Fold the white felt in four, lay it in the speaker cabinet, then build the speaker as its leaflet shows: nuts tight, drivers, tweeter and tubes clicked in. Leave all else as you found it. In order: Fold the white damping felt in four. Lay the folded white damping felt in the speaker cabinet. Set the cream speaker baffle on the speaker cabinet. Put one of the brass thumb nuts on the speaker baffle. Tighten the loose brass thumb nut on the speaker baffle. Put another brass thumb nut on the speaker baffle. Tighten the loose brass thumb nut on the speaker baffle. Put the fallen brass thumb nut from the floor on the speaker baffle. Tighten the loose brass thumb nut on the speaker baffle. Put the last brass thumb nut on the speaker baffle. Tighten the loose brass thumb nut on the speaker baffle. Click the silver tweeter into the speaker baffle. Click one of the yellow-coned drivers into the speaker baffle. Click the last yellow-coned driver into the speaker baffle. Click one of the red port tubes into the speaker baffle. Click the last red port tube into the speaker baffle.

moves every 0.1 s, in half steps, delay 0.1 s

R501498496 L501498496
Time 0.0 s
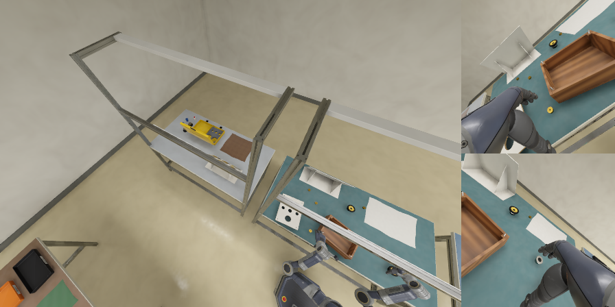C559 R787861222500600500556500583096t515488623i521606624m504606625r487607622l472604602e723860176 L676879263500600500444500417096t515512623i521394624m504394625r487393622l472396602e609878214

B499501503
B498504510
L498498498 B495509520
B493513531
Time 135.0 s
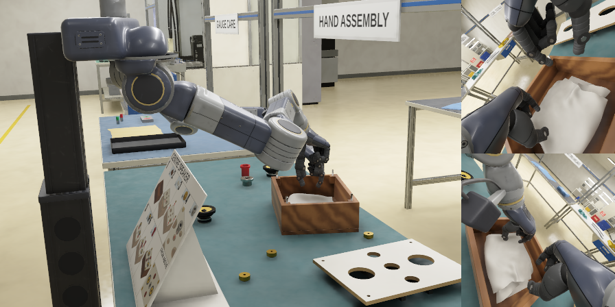C514 R552607618500600500580501559022t515521625i515573626m506543574r490540566l478539560e521565524 L556624649500600500410500543021t515479624i515428625m507456574r490460566l478460559e457575678

L452440532
L454446524
L463456517e475484520
L473470511
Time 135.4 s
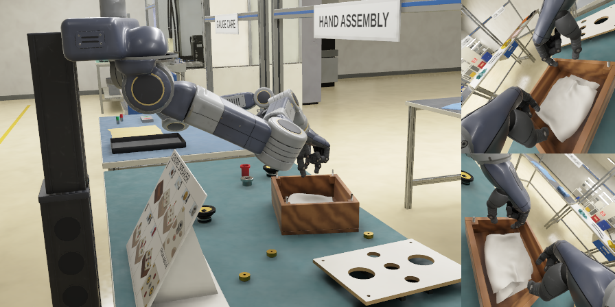C514 R552607619500600500580501559022t515521625i515573626m506543574r490540566l478539560e521565524 L546611657501600500410500543021t515479624i515428625m507456574r490460566l478460559e448573683

L485484506
R498500497
hold
hold
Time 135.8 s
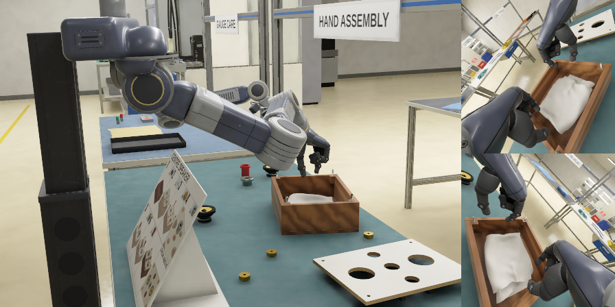C514 R552607618500600500580501559022t515521625i515573626m506543574r490540566l478539560e521565524 L543607659500600500410500543021t515479624i515428625m507456574r490460566l478460559e445571685

hold
Rt500494501i499509500m500501504r500500501
Rt500477500i500524497m499513524r499499512l501500504
Rt500457492i502543489m498546540r497523541l499507529
Rt499454485i503545483m498577530r495564546l494541545
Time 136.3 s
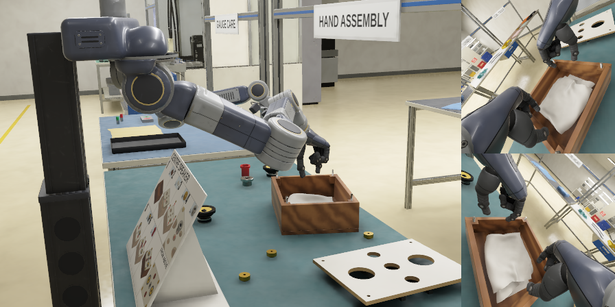C514 R552607618500600500580501559034t515514625i515582626m506545581r490540569l479539561e521565524 L543607659500600500410500543021t515479624i515428625m507456574r490460566l478460559e445571685

Rt500466484i503529487m499575509r498583526l489578525
Rt498482487i504515491r500564502l489578496
Rt500493493i503507495l494548479
Ri502504497r501513493l501516486
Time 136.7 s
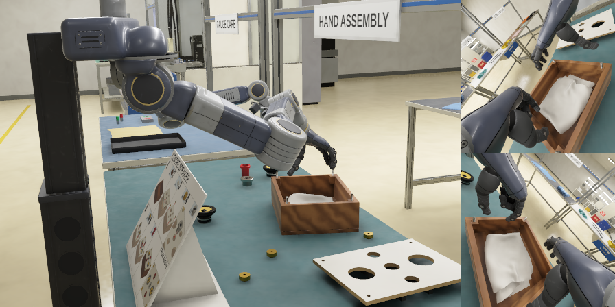C514 R552607618500600500580501559096t515467610i519626610m504626610r487617612l469608599e521565524 L543607659500600500410500543021t515479624i515428625m507456574r490460566l478460559e445571685

R501498494t501503503i501496504m500496504r500501502l504498502
R508502476502502499500i500496504l504496504
R515508451502504499500t500504504i500495504m500495504r500497504l502496505
R526512427500504500500t500505504i500495504m500495504r500497502e492510442
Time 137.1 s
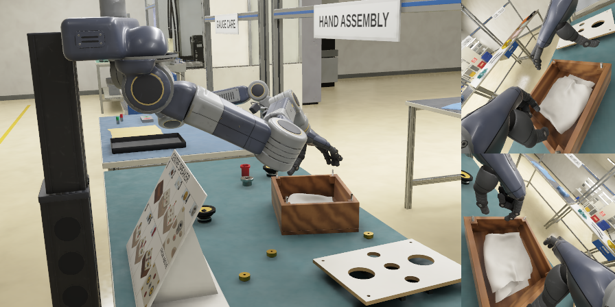C514 R553607617500600500581500559096t515467610i521626611m504627611r487625610l471620589e521565522 L543607659500600500410500543021t515479624i515428625m507456574r490460566l478460559e445571685

R533512410500506500500e488510429
R537512400500508500500e480512424
R535512399500506500500i500498501e474512426 L498498497
R537512398500506500500i501500500e472510430
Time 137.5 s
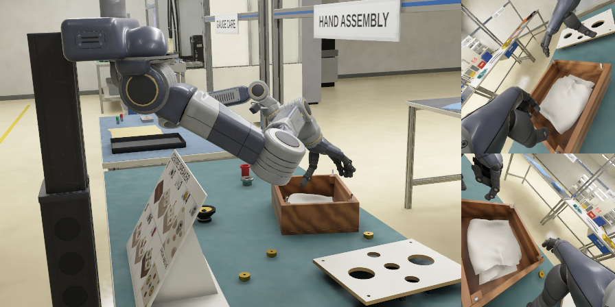C514 R560610599500600500583500555096t515471614i521621614m504622615r488622612l472617592e518568507 L543607659500600500410500543021t515479624i515428625m507456574r490460566l478460559e445571685

R536512396498508501500t500501500i500498501m500499501e470508434
R537512398498508501500t500507503i500495502m500497501e469506439
R537512398500506500500t500500499i500501500m501500500e469502444
R537512398500506500500t500498499m500501500e467502448
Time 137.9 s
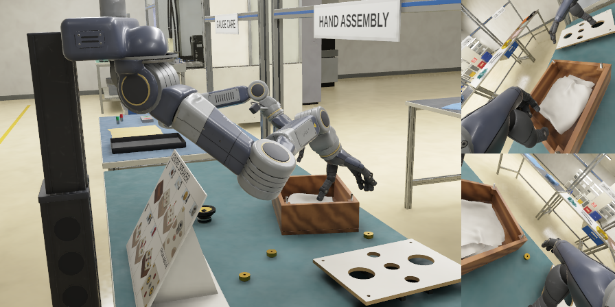C514 R568613576500600500586500551096t515474615i521619615m504621616r488622612l472617592e511570492 L543607659500600500410500543021t515479624i515428625m507456574r490460566l478460559e445571685

R537514398500508500500e469500454
R537518400500508500500i500501499
R537520400499508498500
R537524400500508500500
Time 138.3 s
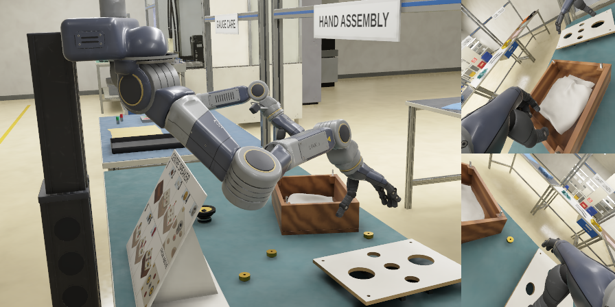C514 R577617554500600500589500546096t515472614i521621615m504622616r488622612l472617592e503571481 L543607659500600500410500543021t515479624i515428625m507456574r490460566l478460559e445572685

R535530406500506500500e480498477
R528540421
R520548441499502498500
R509546467
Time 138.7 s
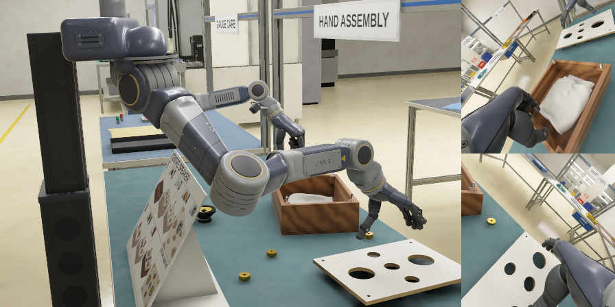C514 R584624534500600500590500543096t515472614i521621614m504622616r487622612l472617592e498572476 L543607659500600500410500543021t515479624i515428625m507456574r490460566l478460559e445571685

R503538486
R501520497
R498506501500500500500
hold
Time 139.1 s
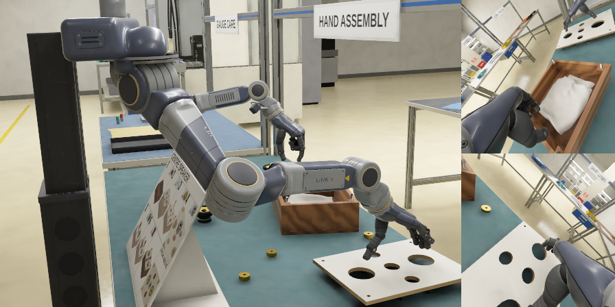C514 R586632530500600500591500542096t515472614i521621614m504622616r487622612l472617592e496574477 L543607659500600500410500543021t515479624i515428625m506456574r490460566l478460559e445572685

hold
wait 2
R497498502
hold
hold
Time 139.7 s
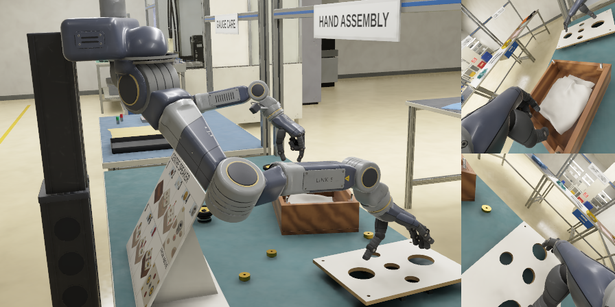C514 R586632530500600500591500542096t515472614i521621614m504622616r487622612l472617592e496574477 L543607659500600500410500543021t515479624i515428625m507456574r490460566l478460559e445572685

hold
R495512503
R492526506
R493530504
R496526501e502504506
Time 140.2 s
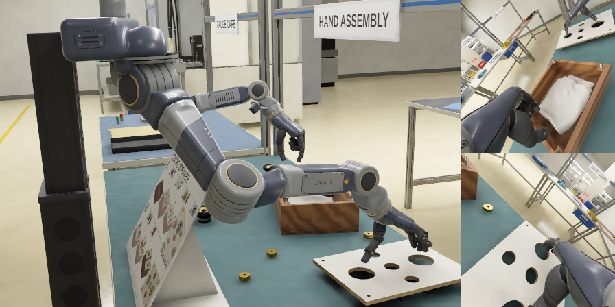C514 R585635531500600500591500542096t515472614i521621614m504622616r487622612l472617592e496576478 L543607659500600500410500543021t515479624i515428625m507456574r490460566l478460559e445572685

R496524501
R497522499
R497524499
R499522498
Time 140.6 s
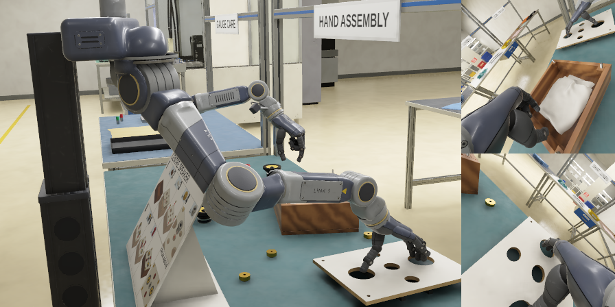C514 R585641531500600500591500542096t515472614i521621614m504622616r487622612l472617592e495577479 L543607659500600500410500543021t515479624i515428625m507456574r490460566l478460559e445571685

R498512501
hold
R497498499
hold
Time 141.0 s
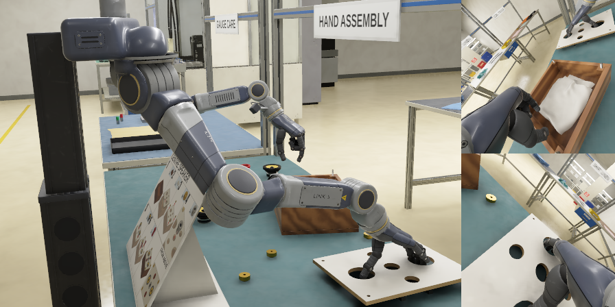C514 R585644531500600500591500542096t515472614i521621614m504622616r487622612l472617592e495578481 L543607659500600500410500543021t515479624i515428625m507456574r490460566l478460559e445571685

hold
hold
Rt500505504i500495504m500494504r500495504l500495505
hold
Rt500504503i500494504m500494504r500495504l500495504
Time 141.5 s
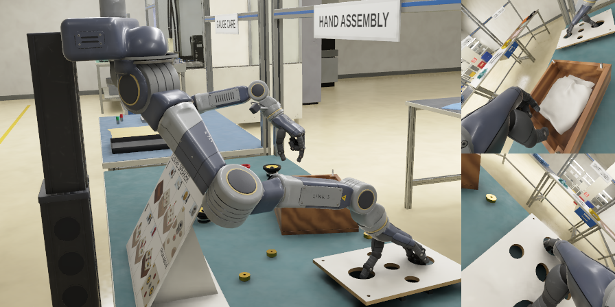C514 R585644531500600500591500542096t515474616i521619616m504619618r488620614l472614595e495578480 L543607659500600500410500543021t515479624i515428625m507456574r490460566l478460559e445571685

Ri500499501m500494504r500494504l500495504
Rt500502500m500494503r500494503l500491506
Rt500502501m500494503r500494503l500492505
Rt500504502i500499500m500494503r500494503
